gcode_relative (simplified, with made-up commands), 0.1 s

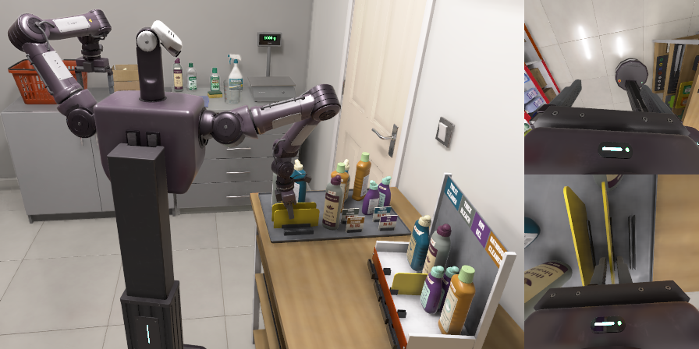R 286 -432 67, 6 -20 -98, -97 -25 0, 19. L 414 357 478, 0 0 -100, 0 -100 0, 110. Base. Camera -1140 -447 959, 89 8 -45, 11 -99 3

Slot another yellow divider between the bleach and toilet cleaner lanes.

T1 G91 G1 X0.1 Y0.3 Z0.0 A0.0 B0.0 C0.0 S0.0
